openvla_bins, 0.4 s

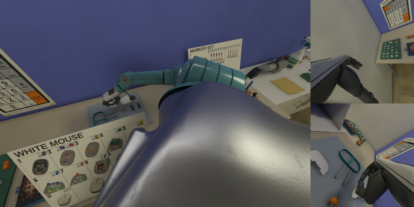R -262 8 738, -19 52 84, -93 18 -32, 0, tips 18 36 107, 19 53 108, 6 45 63. L -502 427 -68, 0 63 78, 93 28 -23, 96, tips 15 12 123, 21 -106 124, 4 -106 125. Base. Head -69 51. Camera 1455, 0 -63 -78

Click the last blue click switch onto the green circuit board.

214 147 117 127 89 81 0 128 128 128 128 128 128 128 128 128 128 128 128 128 128 128 255 128 128 128 128 128 128 128 128 128 128 128 128 128 128
